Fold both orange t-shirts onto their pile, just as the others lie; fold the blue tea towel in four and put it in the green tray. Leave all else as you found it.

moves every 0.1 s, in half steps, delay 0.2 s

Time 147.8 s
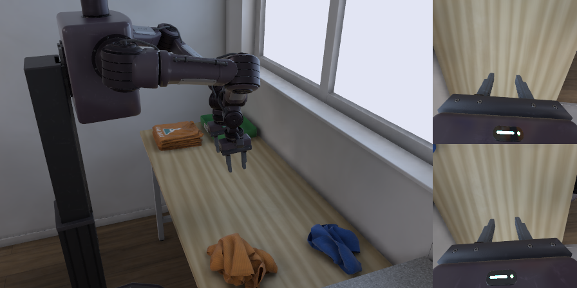C527 R522678547508600502404509474044e519567481 L511678586509600503404509474047e454570619

B492450495
B493453496
B493458496
B494463496
B495467496
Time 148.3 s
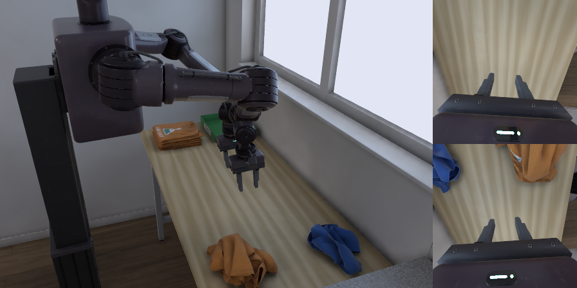C527 R530678518508600502403509475044e525567453 L520678557509600502403509476047e463570591

B496472497
B496478498
B497483498
B498488499
B499493500
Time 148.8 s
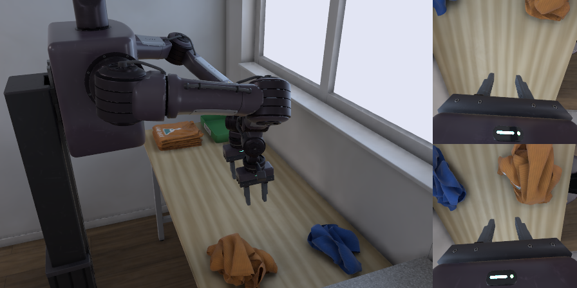C527 R533678502508600502403509476044e528567439 L524678541509600502403509477047e467570579

hold
hold
hold
hold
hold
